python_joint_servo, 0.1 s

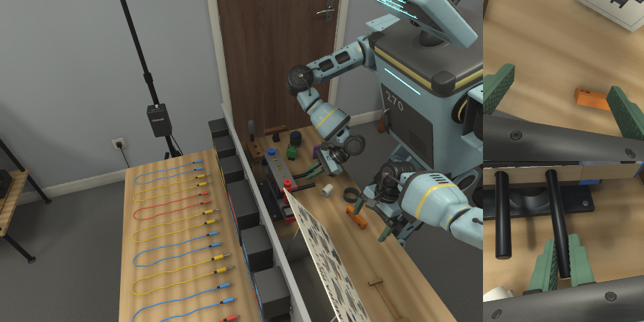R joints 101 4 -128 117 -152 100 122, 407 -57 59, 74 -18 -64, 0 -97 26, 13. L joints 94 59 -106 142 45 -81 -80, 329 236 87, 26 5 -97, 19 -98 0, 106. Torso joints 452. Base. Camera 790 719 937, -12 -73 -68, -96 25 -9
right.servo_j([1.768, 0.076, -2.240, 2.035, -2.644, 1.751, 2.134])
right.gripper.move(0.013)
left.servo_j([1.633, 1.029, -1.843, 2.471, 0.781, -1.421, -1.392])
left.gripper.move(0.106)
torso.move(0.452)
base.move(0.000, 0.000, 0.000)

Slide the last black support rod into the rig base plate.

right.servo_j([1.772, 0.079, -2.238, 2.024, -2.645, 1.739, 2.125])
right.gripper.move(0.000)
